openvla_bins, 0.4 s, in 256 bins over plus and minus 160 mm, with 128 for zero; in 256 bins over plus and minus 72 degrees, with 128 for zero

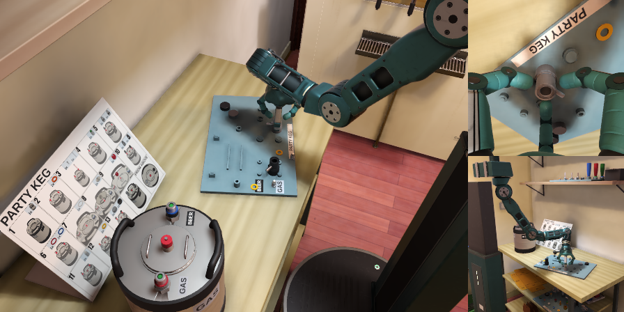R 136 -109 1270, -1 68 73, -93 27 -26, 39, tips 0 -28 136, 24 14 137, -24 14 137. Base. Camera 1705, 0 -68 -73

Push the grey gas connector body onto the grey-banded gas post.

128 128 128 128 128 128 50 128 132 128 125 126 127 131 126 127 128 128 128
